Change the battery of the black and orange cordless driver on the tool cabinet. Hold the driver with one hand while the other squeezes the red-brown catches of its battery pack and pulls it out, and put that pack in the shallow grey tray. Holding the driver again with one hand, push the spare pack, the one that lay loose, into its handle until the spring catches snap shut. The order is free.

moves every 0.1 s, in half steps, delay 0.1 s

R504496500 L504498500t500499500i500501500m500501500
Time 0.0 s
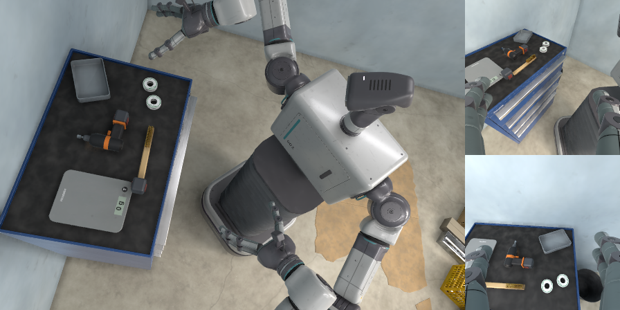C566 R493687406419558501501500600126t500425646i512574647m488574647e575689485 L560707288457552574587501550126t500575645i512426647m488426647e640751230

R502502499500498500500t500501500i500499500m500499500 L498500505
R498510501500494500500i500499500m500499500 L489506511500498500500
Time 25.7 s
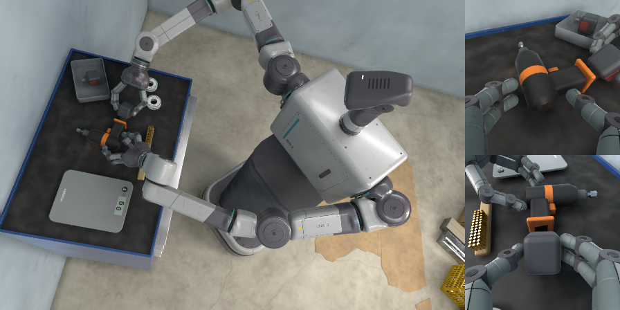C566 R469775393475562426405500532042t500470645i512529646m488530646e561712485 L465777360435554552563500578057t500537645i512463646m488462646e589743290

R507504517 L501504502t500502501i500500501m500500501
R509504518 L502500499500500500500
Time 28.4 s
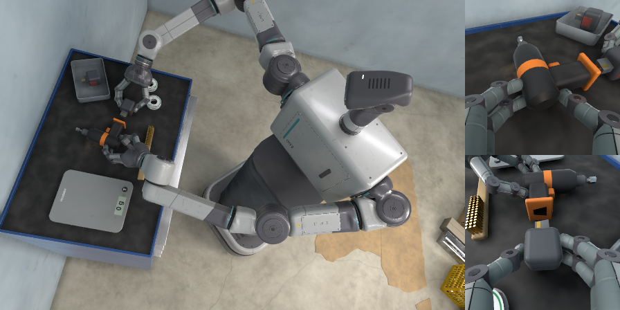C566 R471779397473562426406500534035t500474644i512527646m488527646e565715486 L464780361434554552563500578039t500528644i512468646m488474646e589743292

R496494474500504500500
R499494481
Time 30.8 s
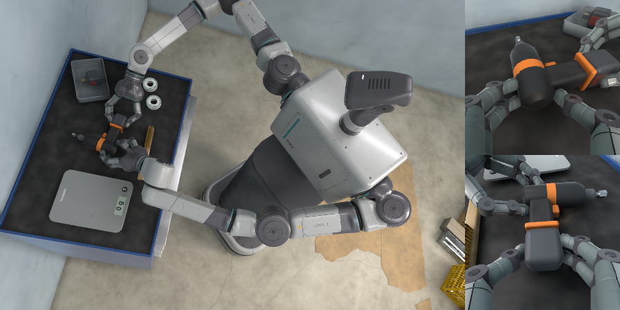C566 R465779382475563427405500532035t500475644i512527646m488527646e552715481 L463780357433554550561501580039t500521643i512462646m488468646e589743291

R501496480
hold
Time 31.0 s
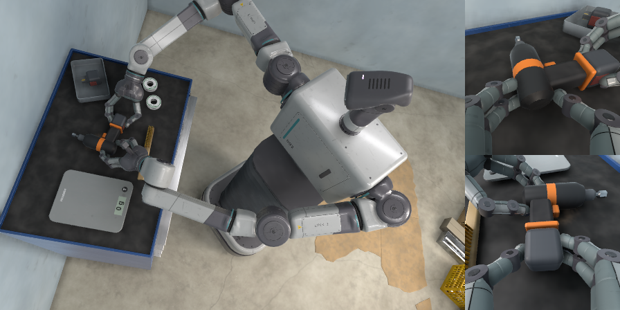C566 R465779382475563426405500532035t500475644i512527646m488527646e552715481 L463780357433554550561501580039t500521643i512462646m488468647e589743290

R501496480498498501500
R502494484
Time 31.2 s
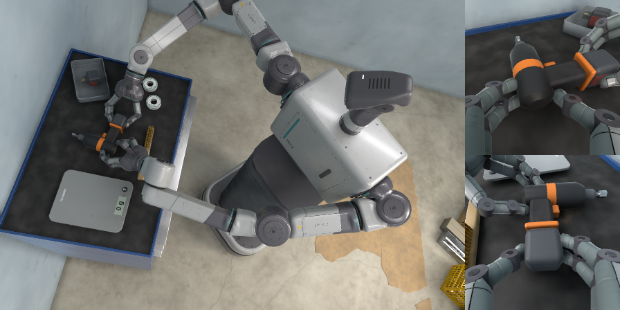C566 R465779383475563426405500532035t500475644i512527646m488527646e552715481 L463780357433554550560502580039t500521643i512462646m488468647e589743291

R505494491t500539479i500467487m500467487
R508496499t500537481i500469488m500468488
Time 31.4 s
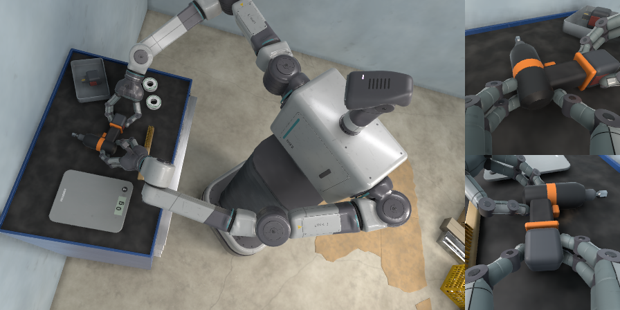C566 R465779383475563426405500532035t500475644i512527646m488527646e552715481 L463780358433554550561501580039t500521643i512462646m488468647e589743291

R509496507t500535483i500471489m500470489
R510496509t500530487i500475492m500474491
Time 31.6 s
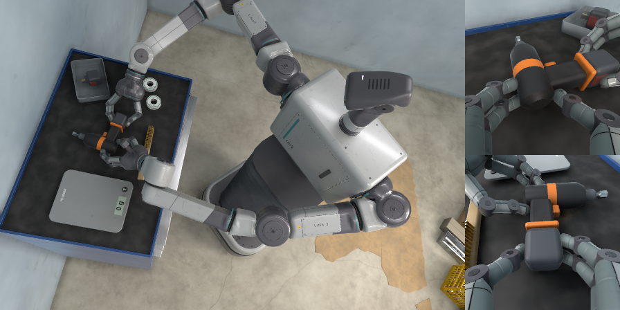C566 R466779384475563426405500532035t500475644i512527646m488527646e553715481 L463780359433554551561501579039t500521643i512462646m488468647e589743291

R509496507t500522492i500482495m500481495
Rt500508498i500493499m500493499
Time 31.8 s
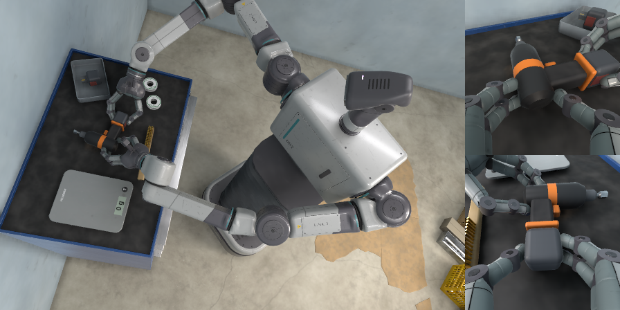C566 R466779385475562426405500532035t500475644i512527646m488527646e554715482 L464780360434554551562501579039t500521643i512463647m488468647e589743291

R504496498t500500499i500500501m500501500 Lt500468482i500540487m500536487
Rt500499500i500501500m500501500 Lt500473487i500536490m500531490
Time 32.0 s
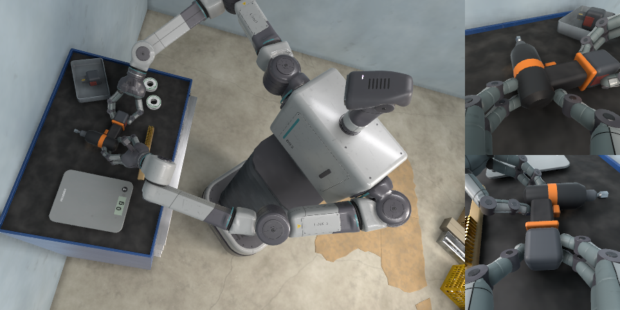C566 R467779386475562426405500532037t500473644i512528646m488528646e555715482 L464780360434554551562501578039t500522643i512463647m488469647e589743291

Rt500500499i500500499m500501500 Lt500478490i500531492m500526492
R503496497t500501499i500500499m500501500 Lt500483494i500525495m500521495
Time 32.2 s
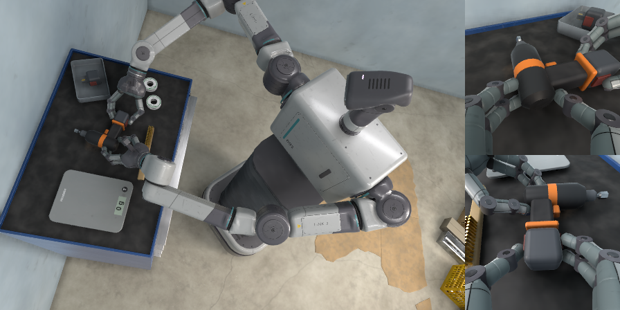C566 R467779386475562426405500532044t500470645i512531647m488531647e555715482 L464780360434554552562501578039t500522643i512463647m488469647e589743292

Rt500499500i500501500m500502500 Lt500489496i500517497m500514497
Rt500496501i500504500m500504500 Lt500496499i500506500m500504500
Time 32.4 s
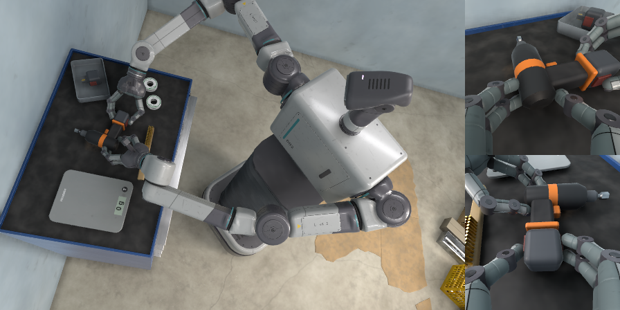C566 R467779386475562426405500531045t500470644i512532646m488532647e555715482 L464780360434554552562501578040t500524644i512464647m488470647e589743292

Rt500494501i500504500m500504500 Lt500499499i500499500m500499500
Rm500503500 Lt500499499i500498500m500498500
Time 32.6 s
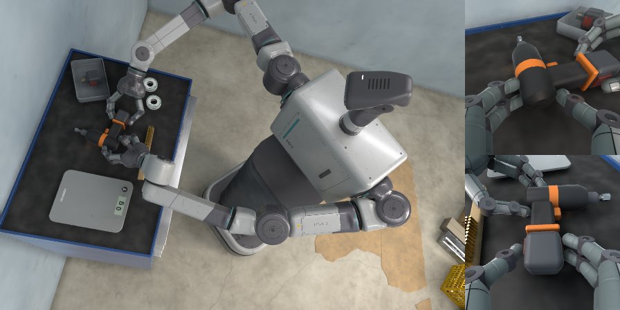C566 R467779385476562426405500531049t500468645i512534646m488534647e555715482 L464779361434554552562500578042t500525644i512464647m488469647e589743292

Lt500498499i500499500m500499500
R505492507 Lt500499500i500499500m500499500
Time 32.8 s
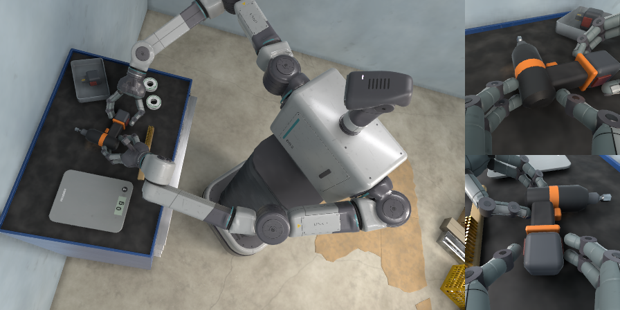C566 R467779385476562426405500531054t500464645i512536646m488535647e555715482 L464779361434554552563500578044t500525644i512462647m488467647e589743292

R507486512t500497500i500502500m500503500 Lt500502500i500497500m500497500
R512476523 L506490498t500510501i500495500m500495500
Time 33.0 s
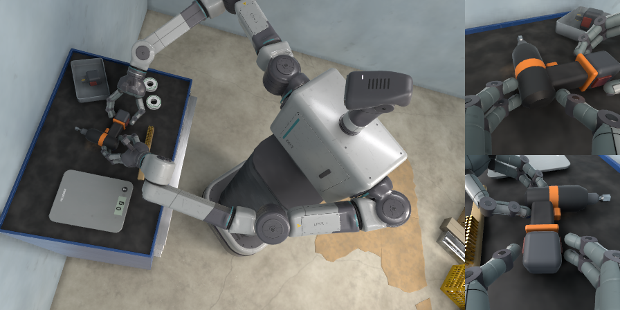C566 R467778387476562426405500531055t500464645i512536646m488536647e555715482 L464779361435554553563500578044t500525644i512461647m488467647e589743292

R514468533t500497500i500502500 L507480497t500511501i500497500m500497500
R517458543t500497500i500503500m500502500 L510466494t500511502i500496500m500497500
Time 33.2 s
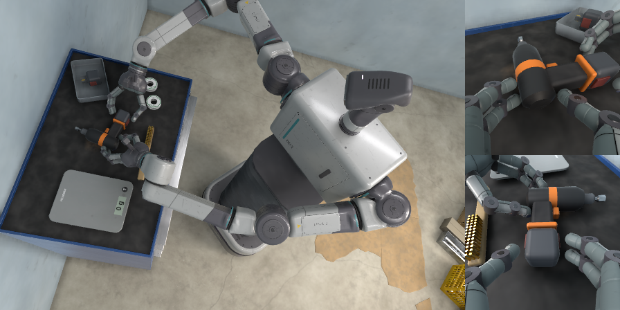C566 R468776390475562426405500531058t500462645i512537646m488537647e558714483 L464778361435554553563500578052t500530644i512459647m488464647e589743292

R519448546m500502500e541498516 L515456489t500506501i500498500
R521438552m500502500e548498517 L525448481t500505501m500497500
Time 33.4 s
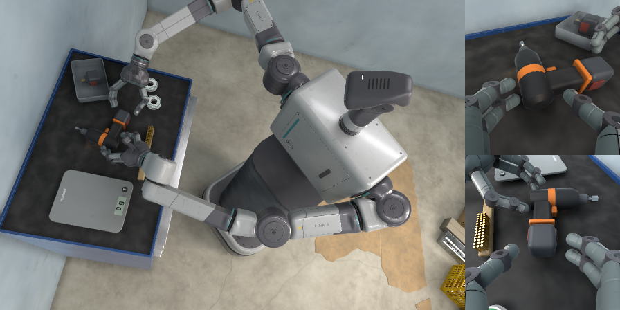C566 R470771395475562426405500531061t500460645i512538646m488538647e562713485 L465775360434554552562500578059t500537645i512457647m488463647e589742290

R521434556t500498500i500502500m500502500 L534442471
R522432558 L542436461t500503500i500502500
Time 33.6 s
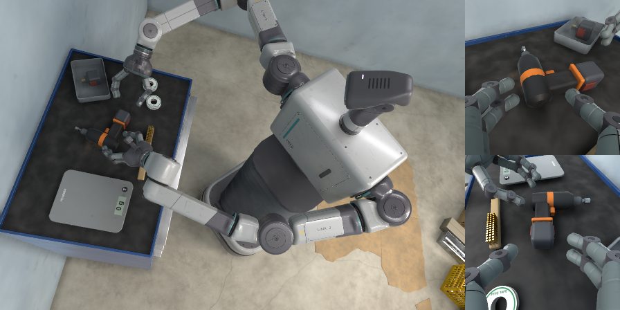C566 R472764401475562426405500531062t500460645i512539646m488539647e568713487 L468769358434554552562500578063t500539646i512456647m488462647e589740284

R521436552 L550436453m500498500
R517454536 L553438455i500503500
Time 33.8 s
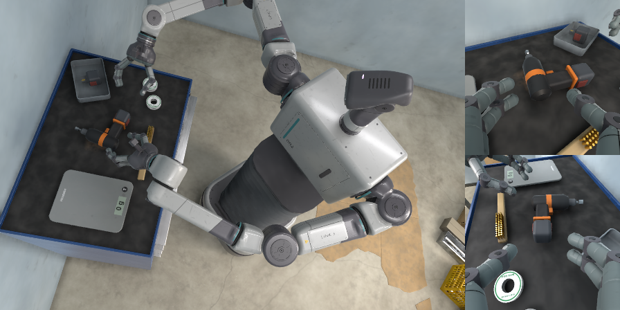C566 R474757407475562426405500531064t500458645i512540646m488540646e573712489 L472762353434554552562500578064t500541646i512457647m488461647e591738276

R510470524 L547442457t500501500
R505484511 L535456468
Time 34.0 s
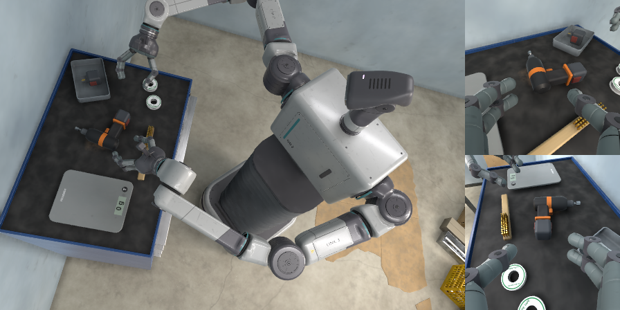C566 R475753411475562426405500531065t500458645i512540646m488540646e577711489 L478756348434554552562500578065t500541646i512458647m488460647e594735267

L524472479
L513484490
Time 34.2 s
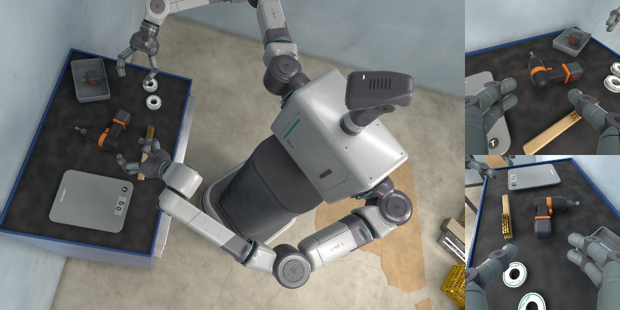C566 R475752411476562426405500531065t500458645i512540646m488540646e578711489 L481752345434554552562500578065t500542646i512459647m488460647e596733262

R503498501
hold
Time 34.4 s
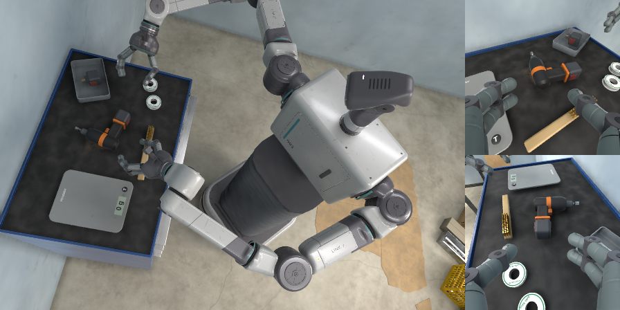C566 R475752411476562426405500531065t500458645i512540646m488540646e578711489 L482751344435554552562500578065t500542646i512459647m488460647e597733260

hold
hold
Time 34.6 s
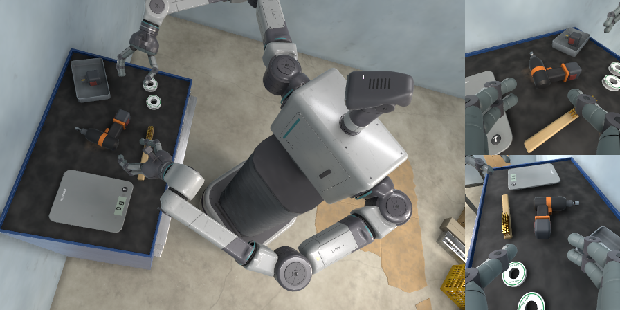C566 R475752412476562426405500531065t500458645i512540646m488540646e578711489 L482751344435554552563500578065t500542646i512459647m488460647e597733260

hold
hold
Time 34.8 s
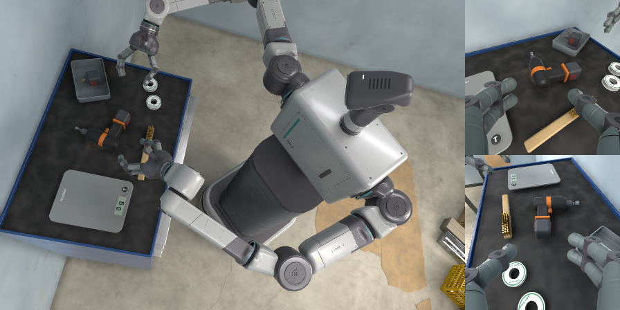C566 R475752412476562426405500531065t500458645i512540646m488540646e578711489 L482751344435554552563500578065t500542646i512459647m488460647e597733260

hold
hold
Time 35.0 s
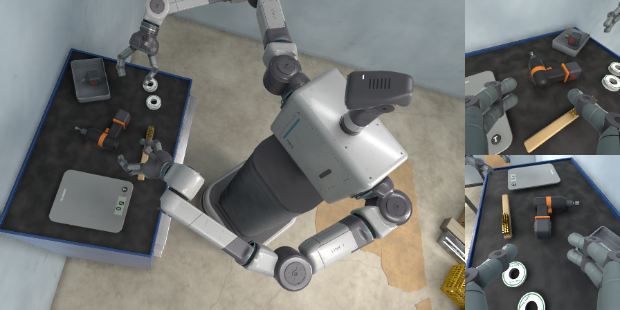C566 R475752412476562426405500531065t500458645i512540646m488540646e578711489 L482751344435554553563500578065t500542646i512459647m488460647e597733260

hold
hold
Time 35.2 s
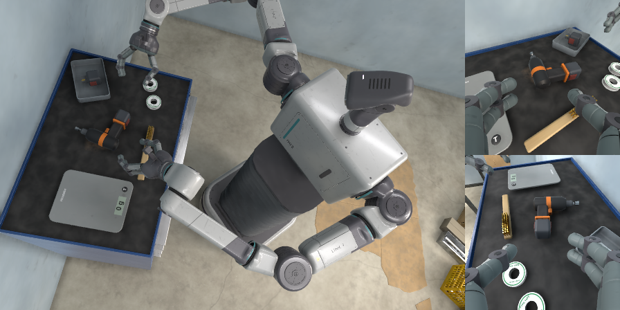C566 R475752412476562426405500531065t500458645i512540646m488540646e578711489 L482751344435554552563500578065t500542646i512459647m488460647e597733260

R504496498
done
